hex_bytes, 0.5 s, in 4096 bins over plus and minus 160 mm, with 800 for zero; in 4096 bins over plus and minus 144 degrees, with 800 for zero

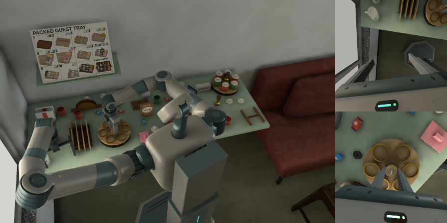R -287 1506 1155, 0 100 0, 63 0 -78, 40. L -482 1268 785, 0 100 0, 84 0 54, 128. Base. Camera 1558, 3 75 66, 100 -4 0

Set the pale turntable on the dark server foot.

8007FE8097FE801800935800800800800800800000800800800
